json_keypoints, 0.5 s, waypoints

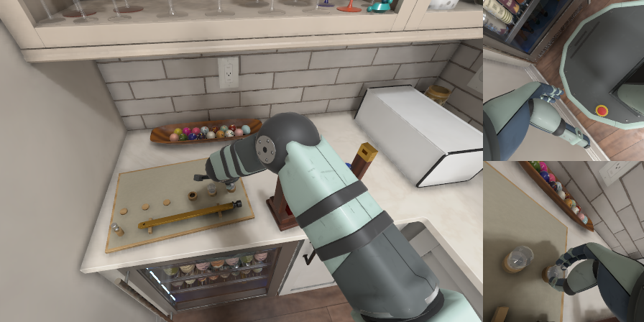R 610 -112 964, 0 0 -100, 90 -43 -1, 23, tips 13 21 104, 20 56 105, 5 57 105, -8 34 53. L 27 189 480, -61 0 -79, -79 0 61, 81, tips 13 10 103, 18 -89 104, 3 -89 105, -11 -90 102. Base. Head -15 45. Camera 133 -21 1563, 68 -19 -71, -26 -96 0
{"right": {"points": [610.4, -112.8, 1084.1, 590.6, -103.1, 964.2, 629.0, -121.7, 964.0], "thumb": [12.7, 21.5, 104.1], "index": [20.1, 56.1, 105.3], "middle": [5.3, 57.4, 104.9], "ring": [-8.4, 34.1, 52.6]}, "left": {"points": [100.0, 189.4, 575.7, -12.8, 189.3, 511.0, 67.1, 189.4, 449.9], "thumb": [12.6, 10.3, 103.3], "index": [17.7, -89.0, 104.3], "middle": [3.4, -89.5, 105.3], "ring": [-10.5, -90.1, 102.1]}, "base": [0.0, 0.0, 0.000], "head": [-0.267, 0.785]}

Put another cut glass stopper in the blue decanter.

{"right": {"points": [610.5, -112.7, 1093.9, 597.4, -106.2, 974.0, 622.5, -118.3, 973.8], "thumb": [13.7, 35.5, 100.2], "index": [19.2, 48.1, 103.3], "middle": [5.3, 50.4, 102.9], "ring": [-8.4, 34.6, 48.3]}, "left": {"points": [100.0, 189.2, 575.8, -12.8, 189.1, 511.0, 67.1, 189.3, 449.9]}, "base": [-0.1, 0.0, 0.000]}
